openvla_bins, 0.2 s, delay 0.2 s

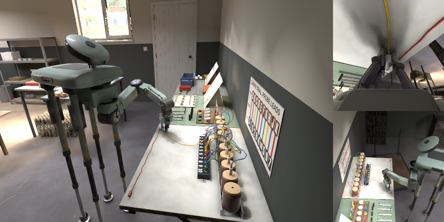R -15 131 1425, -9 71 70, -95 15 -27, 14. Base. Camera 1501, -3 -93 -38

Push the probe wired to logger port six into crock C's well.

128 128 128 128 128 128 0 128 128 128
